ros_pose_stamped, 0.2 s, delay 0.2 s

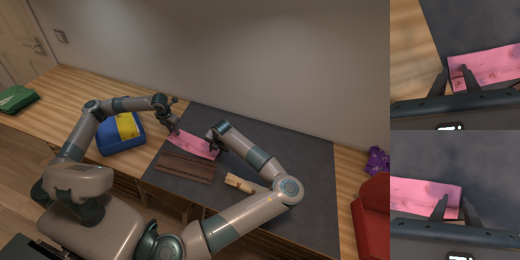R 623 -213 920, 25 9 -96, -10 -99 -12, 41. L 656 50 919, 22 -15 -96, -17 -98 12, 40. Base. Camera -41 -351 1820, 63 25 -74, 40 -92 3
right_pose: {position: {x: 0.6233, y: -0.2130, z: 0.9200}, orientation: {x: -0.989, y: 0.060, z: -0.123, w: 0.053}}
right_gripper: {position: 0.0408}
left_pose: {position: {x: 0.6561, y: 0.0502, z: 0.9193}, orientation: {x: 0.988, y: -0.078, z: 0.116, w: 0.067}}
left_gripper: {position: 0.0402}
base: {forward: 0.0000, left: 0.0000, turn_left: 0.000}

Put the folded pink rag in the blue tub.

right_pose: {position: {x: 0.6234, y: -0.2124, z: 0.9160}, orientation: {x: -0.989, y: 0.060, z: -0.123, w: 0.054}}
left_pose: {position: {x: 0.6561, y: 0.0499, z: 0.9153}, orientation: {x: 0.988, y: -0.078, z: 0.116, w: 0.067}}
